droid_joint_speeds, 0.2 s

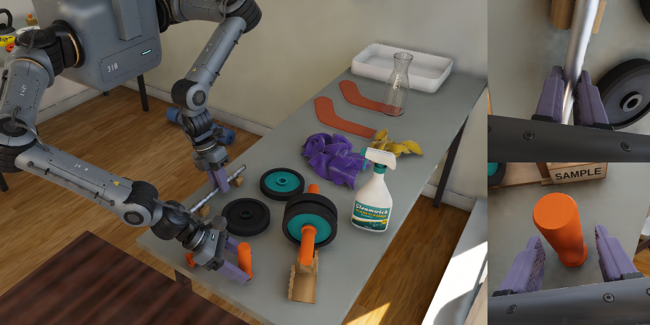R joints 79 50 -109 82 -12 -4 -91, 685 -259 32, 67 38 -64, 50 -87 0, 58. L joints 101 -7 -121 95 -60 -11 101, 461 -60 32, 34 0 -94, 94 0 34, 17. Torso joints 586. Base. Camera 1099 -796 826, -49 64 -59, 81 59 -3

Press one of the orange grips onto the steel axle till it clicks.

[-0.07, -0.10, 0.01, -0.15, 0.04, 0.04, -0.01, 0.38, 0.00, 0.00, 0.00, 0.00, 0.00, 0.00, 0.00, 1.00, 0.001, 0.000, 0.000, 0.00]
